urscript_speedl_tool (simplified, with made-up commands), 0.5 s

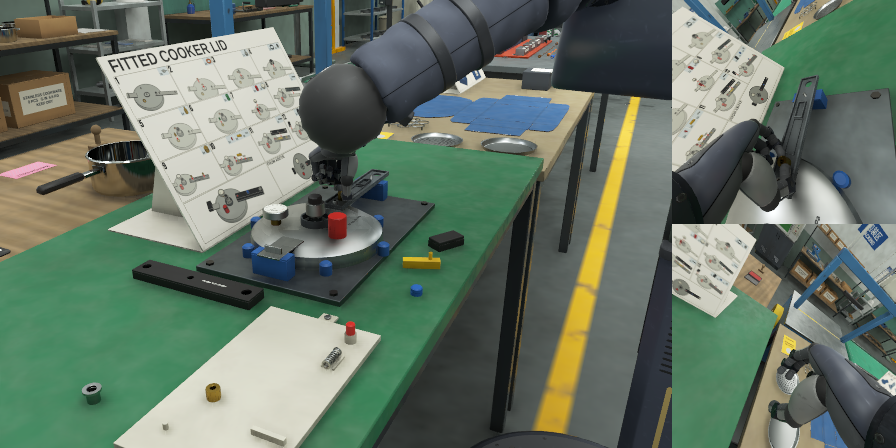R 375 145 1498, 0 100 0, -82 0 58, 40, tips 15 19 124, 24 75 125, 6 74 125, -10 40 66, -21 39 60. L 7 404 1058, 0 100 -1, 26 -1 -97, 3, tips 17 -33 106, 18 -59 108, 7 -44 64, -10 -41 58, -21 -41 52. Camera 457, 0 39 92, 100 1 0

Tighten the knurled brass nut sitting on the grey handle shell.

right: speedl(in_tool([0.000, 0.000, 0.000, 0.00, 0.00, 0.00]), a=5)
right: rq_move(147)
right: set_thumb([0.000, 0.000, 0.000])
right: set_index([0.000, 0.000, 0.000])
right: set_middle([0.000, 0.000, 0.000])
right: set_ring([0.000, 0.000, 0.000])
right: set_little([0.000, 0.000, 0.000])
left: speedl(in_tool([-0.001, 0.000, 0.000, -0.01, -0.01, 1.29]), a=5)
left: rq_move(254)
left: set_thumb([0.001, -0.002, -0.001])
left: set_index([0.001, 0.002, -0.001])
left: set_middle([0.000, 0.000, 0.000])
left: set_ring([-0.001, -0.003, -0.003])
left: set_little([-0.001, -0.002, -0.002])
